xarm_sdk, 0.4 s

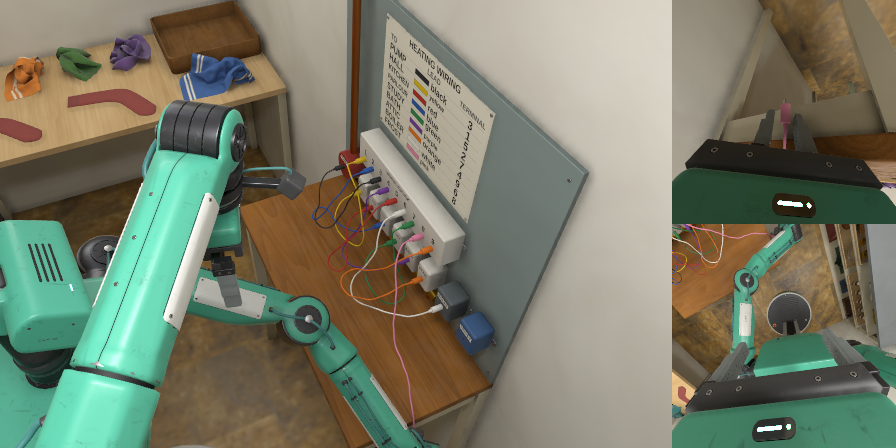R 348 3 1533, 0 0 -100, 0 -100 0, 110. L 677 10 756, 24 53 -82, -91 42 0, 27. Base. Camera 417 -467 2110, 10 66 -74, 99 -16 -1
right.set_servo_cartesian([348.1, 3.1, 1533.2, -180.0, 0.2, 0.0])
right.set_gripper_position(850)
left.set_servo_cartesian([677.0, 9.7, 756.4, 179.7, 35.4, -114.9])
left.set_gripper_position(212)
base.move(0.0, 0.0, 0.0)

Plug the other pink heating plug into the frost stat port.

right.set_servo_cartesian([348.1, 3.2, 1533.1, -180.0, 0.1, 0.0])
left.set_servo_cartesian([677.9, 12.8, 753.7, 180.1, 35.2, -114.7])
left.set_gripper_position(4)
base.move(0.1, 0.0, 0.0)
